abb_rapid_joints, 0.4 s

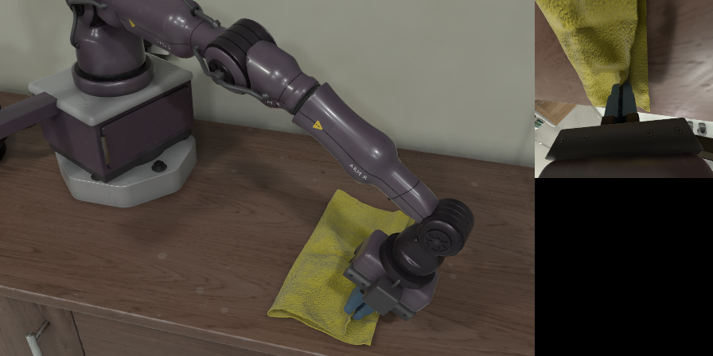R joints 6 85 18 35 -24 87 -97, 502 -24 830, -41 -10 -91, 88 21 -42, 3. Camera 700 -470 1392, -50 62 -61, 77 64 2
MoveAbsJ [6.2,85.2,18.4,34.8,-24.2,86.7,-96.8], vmax, fine, tool0;
g_MoveTo 3.0;

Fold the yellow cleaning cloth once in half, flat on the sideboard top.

MoveAbsJ [6.1,85.2,18.5,34.4,-24.1,85.8,-96.8], vmax, fine, tool0;
g_MoveTo 25.7;
